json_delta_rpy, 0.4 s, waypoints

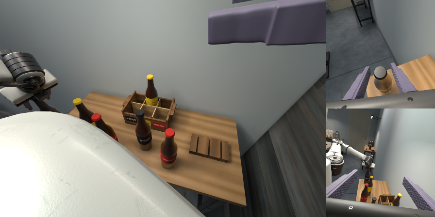R 331 107 1333, -19 96 -22, 97 22 9, 128. L 113 681 996, -13 66 -74, 98 19 0, 58. Base. Camera 132 51 1361, 53 44 -73, 63 -77 0

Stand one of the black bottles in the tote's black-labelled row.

{"left": {"position": {"x": 0.0, "y": -0.1, "z": 0.1}, "grip": 0.00}}
